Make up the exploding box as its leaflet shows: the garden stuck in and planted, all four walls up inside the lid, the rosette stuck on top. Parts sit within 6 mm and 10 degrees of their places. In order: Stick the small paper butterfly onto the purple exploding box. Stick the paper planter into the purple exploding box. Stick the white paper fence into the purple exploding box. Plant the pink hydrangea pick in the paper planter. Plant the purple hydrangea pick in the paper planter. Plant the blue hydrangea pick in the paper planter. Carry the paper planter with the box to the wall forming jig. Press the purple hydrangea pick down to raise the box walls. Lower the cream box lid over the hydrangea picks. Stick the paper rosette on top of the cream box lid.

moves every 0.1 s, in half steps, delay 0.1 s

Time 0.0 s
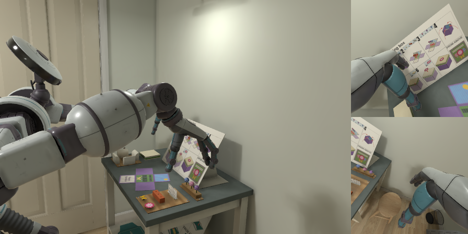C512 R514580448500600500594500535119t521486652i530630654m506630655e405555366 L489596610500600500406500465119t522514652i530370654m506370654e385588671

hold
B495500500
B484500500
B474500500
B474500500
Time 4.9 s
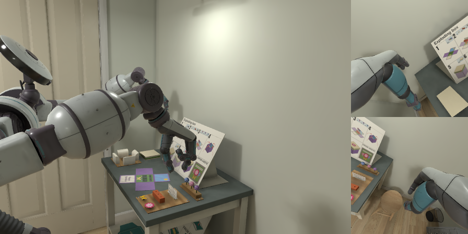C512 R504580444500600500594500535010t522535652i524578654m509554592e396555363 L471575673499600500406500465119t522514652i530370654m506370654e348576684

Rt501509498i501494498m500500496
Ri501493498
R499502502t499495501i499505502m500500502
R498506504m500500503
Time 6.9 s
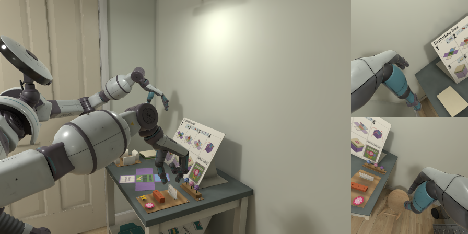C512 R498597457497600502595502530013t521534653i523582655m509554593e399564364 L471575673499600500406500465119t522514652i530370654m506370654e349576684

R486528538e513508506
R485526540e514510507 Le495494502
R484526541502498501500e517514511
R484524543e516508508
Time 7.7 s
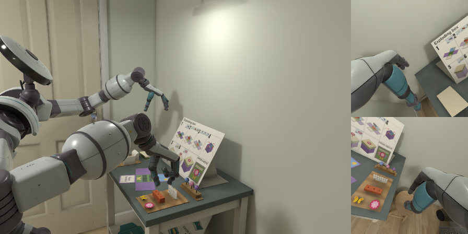C512 R491609476497600504595502532013t521534653i523582655m509554593e406569368 L471575673499600500406500465119t522514652i530370654m506370654e348575684

R477518547503496499500e519502511
R478516545501496498500e521502512
R479516543501496498500e522500515
R477516542501496498500e519500511
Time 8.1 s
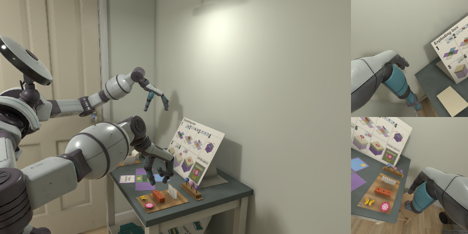C512 R487612485497600504594501534013t521534653i523582655m509554593e410570371 L471575673499600500406500465119t522514652i530370654m506370654e348575684

R475514541e521494512
R475512539499496497500e521490512
R476510535e519492511
R477510533501496498500e519492516
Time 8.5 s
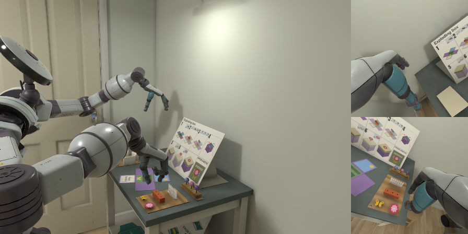C512 R481616494499600504593499537013t521534653i523582655m509554593e415569374 L471575673499600500406500465119t522514652i530370654m506370654e348575684

R478510532501496498500e515490510
R477510529499496497500e518488513
R476508526e517488511
R477506524499498497500e516488512
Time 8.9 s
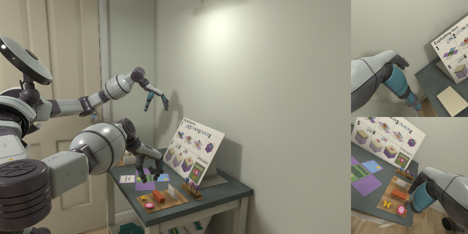C512 R476618501500600504592498539013t521534653i523582655m509554593e419567377 L471575673499600500406500465119t522514652i530370654m506370654e348575684

R481506522499496497500e514486511
R482506518e512486508
R481506515501498498500e509484509
R482506514499498497500e508488506
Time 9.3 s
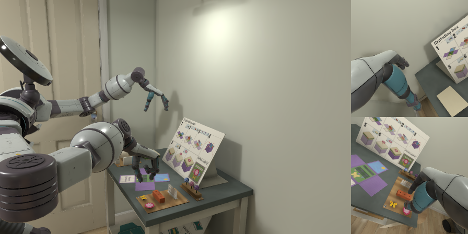C512 R471619506502600503591497541013t521534653i523582655m509554593e422564379 L471575673499600500406500465119t522514652i530370654m506370654e348576684

R485504513498498499500e510492507
R486504511498498499500e510488507
R487504509499498497500e506490505
R489502508e505490503
